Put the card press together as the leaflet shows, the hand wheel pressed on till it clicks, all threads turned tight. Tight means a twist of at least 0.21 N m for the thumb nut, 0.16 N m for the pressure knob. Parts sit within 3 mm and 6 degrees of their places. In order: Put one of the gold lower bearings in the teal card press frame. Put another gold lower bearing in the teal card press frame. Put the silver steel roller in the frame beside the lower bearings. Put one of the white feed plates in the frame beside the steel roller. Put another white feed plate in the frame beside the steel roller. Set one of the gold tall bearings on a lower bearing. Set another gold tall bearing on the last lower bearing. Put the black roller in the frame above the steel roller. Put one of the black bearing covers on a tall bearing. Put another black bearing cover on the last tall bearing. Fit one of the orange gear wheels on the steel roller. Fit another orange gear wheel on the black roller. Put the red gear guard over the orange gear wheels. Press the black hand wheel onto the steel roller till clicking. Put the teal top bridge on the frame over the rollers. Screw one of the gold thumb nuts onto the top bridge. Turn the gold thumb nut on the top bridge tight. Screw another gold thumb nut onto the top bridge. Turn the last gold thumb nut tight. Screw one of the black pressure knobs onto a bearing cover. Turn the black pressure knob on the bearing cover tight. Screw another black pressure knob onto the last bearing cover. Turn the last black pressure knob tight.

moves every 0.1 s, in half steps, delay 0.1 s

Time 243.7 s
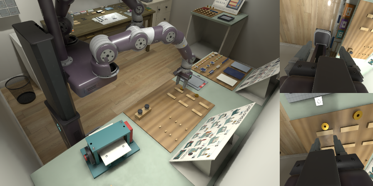C543 R586696478500600500570500429046e539590454 L506637509500600500570500429094e448540496

B523500501
B511500500
hold
hold
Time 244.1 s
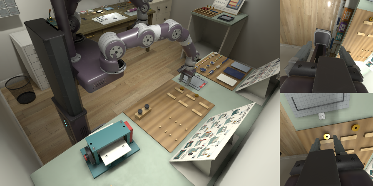C543 R589696481500600500570500429046e543589459 L509637512500600500570500429094e452540500

hold
hold
hold
hold
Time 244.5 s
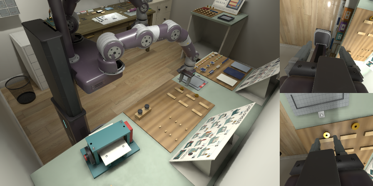C543 R589696481500600500570500429046e543591459 L509637512500600500570500429094e453540501

hold
hold
R491522494
R489550491
